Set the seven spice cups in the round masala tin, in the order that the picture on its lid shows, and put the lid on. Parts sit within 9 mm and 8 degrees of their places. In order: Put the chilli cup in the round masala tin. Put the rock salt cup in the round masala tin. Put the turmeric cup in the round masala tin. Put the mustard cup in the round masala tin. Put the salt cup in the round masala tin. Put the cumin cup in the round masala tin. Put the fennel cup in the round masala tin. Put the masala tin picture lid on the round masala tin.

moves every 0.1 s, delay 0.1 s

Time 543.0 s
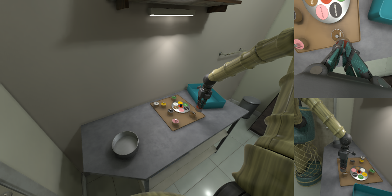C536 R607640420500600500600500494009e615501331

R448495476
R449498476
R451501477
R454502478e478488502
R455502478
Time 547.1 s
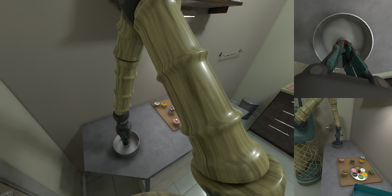C535 R466659356501600500600499494009e498487331

R500509500500500501500
R500504500500500501513
hold
hold
hold
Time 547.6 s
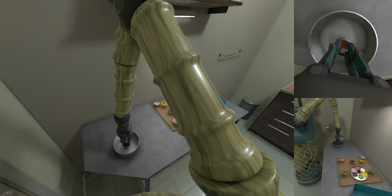C535 R466663356500600500600500494022e496490334

hold
hold
hold
R500487500
R502473501500500500524
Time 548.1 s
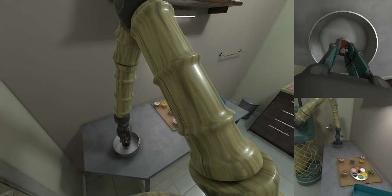C535 R466662356500600500600500494022e496490334

R512463505
R524462511
R536474519
R544487524
R548496525
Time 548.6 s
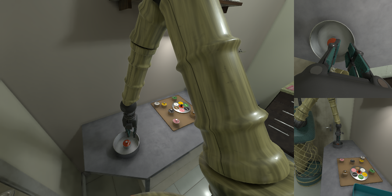C535 R478646363499600500600501494034e513479330

R549500525e540501514
R550501525e541503514
R549501526e540503512
R548501525e538503510
R549501525e539504509
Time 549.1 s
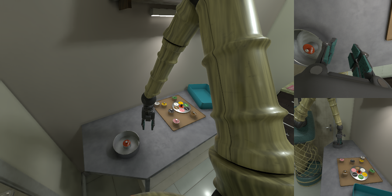C535 R505646376499600499600501494046e537479337

R549500525e539505507
R549500527e540506506
R549500526e539507504
R549500526e539508503
R548501525e539509502
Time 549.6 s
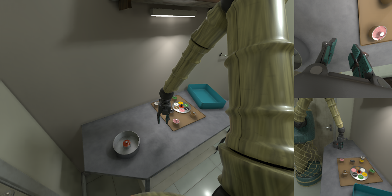C535 R535646391499600499600501494046e566483341

R548502525e538511502
R547505525e535513503
R543508523e530515505
R533513517e521515508
R521516511501500499500e510514510
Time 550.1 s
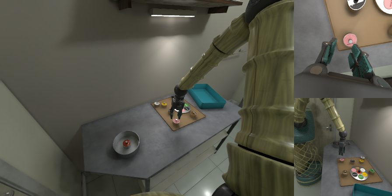C535 R559650403499600499600501494046e585491343

R509512506e501509508
R501505502e498503504
R499500499
hold
hold
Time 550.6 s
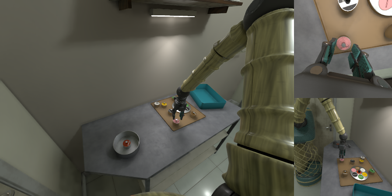C535 R562653405500600500600500494046e586494345

hold
hold
hold
R499499499
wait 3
R500510500
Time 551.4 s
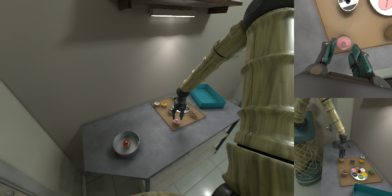C535 R562653404500600500600500494046e586493345

R500520501
R500521502
R500517501
R500509499
R499502499
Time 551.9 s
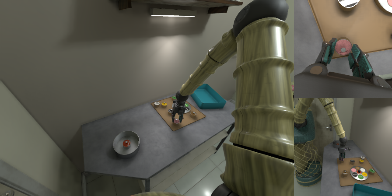C535 R562662405500600500600500494046e583499350

hold
R500499500500500500460
R500500500500500500460
R500499500500500500460
R499499500500500500465
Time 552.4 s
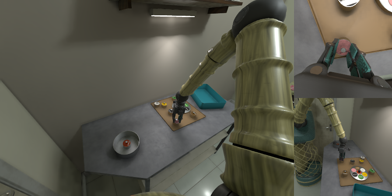C535 R562663405500600500600500494023e583499351

hold
hold
hold
hold
R500488499
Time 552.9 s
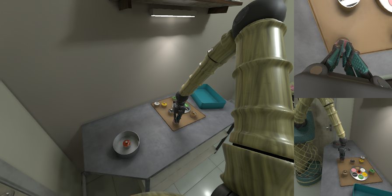C535 R562663405500600500600500494009e583499351

R499475499
R495462497e506478478
R489455494e503473473
R477459489e492473476
R465468484e481476482
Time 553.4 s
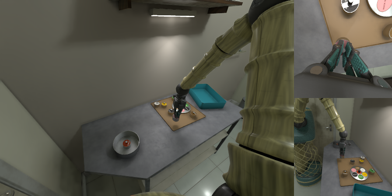C535 R558645403500600500600500494009e585490342

R456480481e472481489
R453489480e468486495
R452496478e465490498
R452499478e464492499
R451499478e464493498
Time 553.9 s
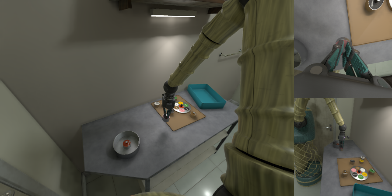C535 R534638393500600500600500494009e569479336

R451499478e464494497
R451499477e463495496
R451499478e464496495
R452499478e464497495
R452499478e465498494
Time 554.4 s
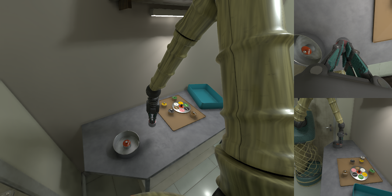C535 R505637380501600500600499494009e543475333

R452499478e465498493
R451499478e465499492
R451498478e466500491
R451498479
R451499479
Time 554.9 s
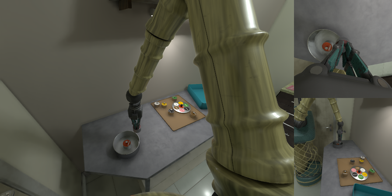C535 R481637369501600500600499494009e526475329

R452501479
R453504479
R457507480
R466511485
R478514491
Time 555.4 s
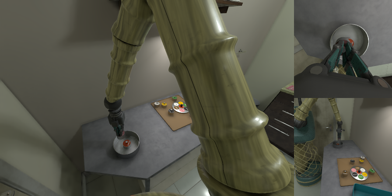C535 R455640358501600500600499494009e502478323

R490510496e492508506
R497504499e500504505
Re502501502
hold
R500500500
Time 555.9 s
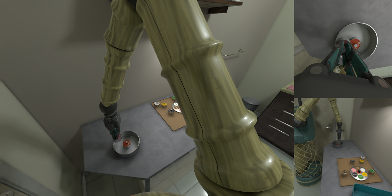C535 R452643357500600500600500494009e500480324

hold
hold
hold
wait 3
R501500500
hold
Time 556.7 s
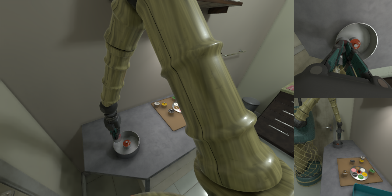C535 R452643357500600500600500494009e500480324

hold
hold
R500505500
R500512500
R500520500
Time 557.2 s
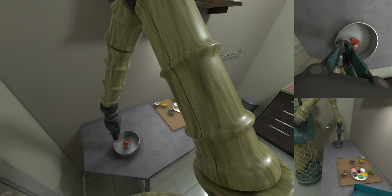C535 R452645357500600500600500494009e500481325

R500526500
R500528500
R500527500
R500522499
R501515499
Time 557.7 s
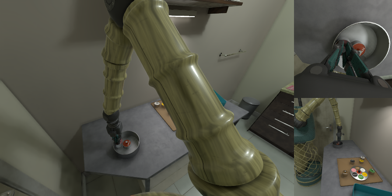C535 R452659357500600500600500494009e492489330

R500508500
R500503500500500500513
R500501500
hold
hold
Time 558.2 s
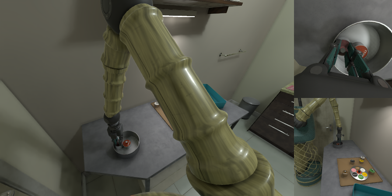C535 R453663357500600500600500494022e489493331

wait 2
R500487499
R501473501500500500524
R508464509
R517464519
R526475530e541487510
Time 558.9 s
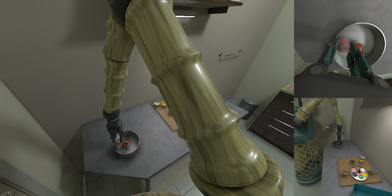C535 R454653359500600500600500494047e495486329

R532488537e540497519
R535496540
R535499541
R535500541
R535501541
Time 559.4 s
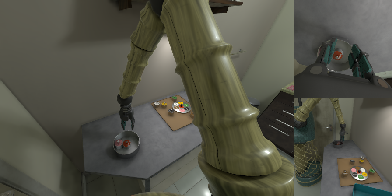C535 R471645378500600500600500494046e516484337

R535500541
R535500541e533510518
R535500540e533511518
R535501541e531512516
R535500541e530513514
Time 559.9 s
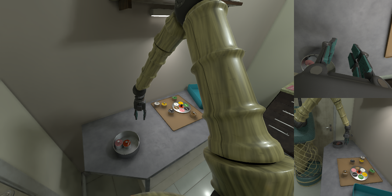C535 R491646400500600499600500494046e535489348

R535500540e530514514
R535500541e528514514
R535500541e526515513
R534500540e526517512
R535500540e525518512
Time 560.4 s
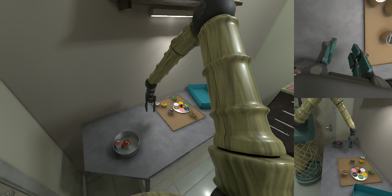C535 R510646422500600499600500494046e552497356

R535500540e523519512
R535501540e522520511
R535501541e521522512
R534501540e518522512
R533504538e515524512
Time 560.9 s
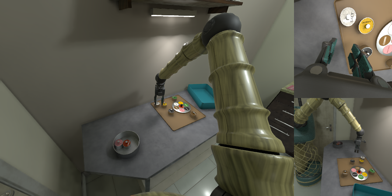C535 R530646445500600499600500494046e566509362

R531509535e513527513
R523514527e508525512
R514516517e503520509
R505511507e501511505
R501504501
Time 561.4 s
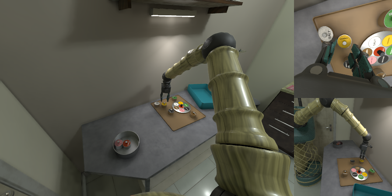C535 R544652461500600499600500495046e572522368

hold
R499500499
hold
hold
hold
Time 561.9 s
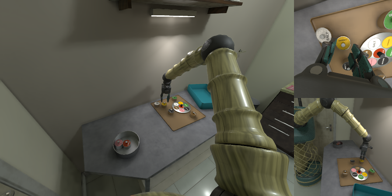C535 R545654461500600500600500495046e572523369

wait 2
R500510500
R500519501
R500522501
R500517500
R500509499
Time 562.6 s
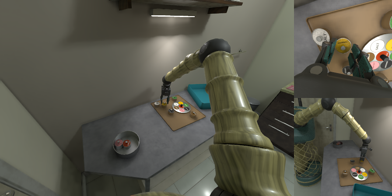C535 R545661462500600499600500495046e571528371

R499502499
hold
R499499499500500500460
R500499500500500500460
R500499500500500500460
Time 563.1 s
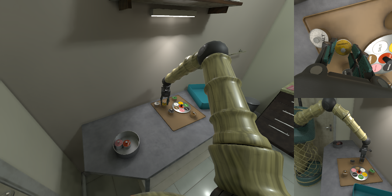C535 R545663462500600500600500495046e570529372

R500500499500500500468
hold
hold
hold
hold
